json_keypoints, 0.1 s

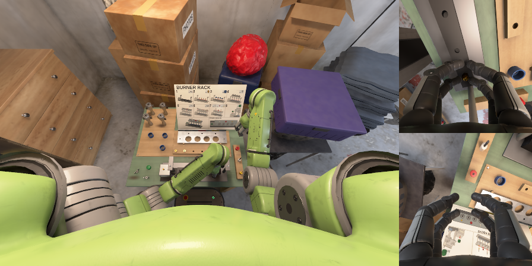R 455 -247 154, 0 0 -100, -35 94 0, 22, tips 19 -19 146, 18 19 147, -18 19 147, -18 -19 146. L 267 -71 56, 0 0 -100, 95 -30 0, 3, tips 18 9 145, 18 -10 146, -18 -15 146, -18 15 146. Base. Head 0 62. Camera 96 -1 806, 47 0 -88, 0 -100 0
{"right": {"points": [455.2, -247.1, 274.2, 461.9, -266.6, 154.2, 447.5, -227.5, 154.3], "thumb": [18.7, -18.8, 146.2], "index": [18.4, 18.8, 146.7], "middle": [-18.4, 19.3, 146.7], "ring": [-18.4, -19.2, 146.3]}, "left": {"points": [266.6, -71.2, 176.2, 278.2, -74.4, 56.3, 256.0, -67.5, 56.2], "thumb": [18.4, 9.0, 145.4], "index": [18.4, -10.2, 145.5], "middle": [-18.4, -15.2, 145.6], "ring": [-18.4, 14.9, 145.5]}, "base": [0.0, 0.0, 0.000], "head": [-0.002, 1.083]}

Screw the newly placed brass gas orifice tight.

{"right": {"points": [455.3, -247.4, 274.1, 462.1, -267.0, 154.1, 447.6, -227.7, 154.2], "thumb": [18.7, -18.0, 145.9], "index": [18.4, 19.1, 146.8], "middle": [-18.4, 19.8, 146.4], "ring": [-18.4, -19.1, 146.3]}, "left": {"points": [258.8, -70.9, 175.8, 278.4, -67.2, 55.8, 239.6, -73.7, 55.7], "thumb": [18.4, 18.0, 146.4], "index": [18.4, -18.2, 146.5], "middle": [-18.4, -20.9, 146.5], "ring": [-18.4, 18.9, 146.5]}, "base": [0.0, -0.1, 0.000]}
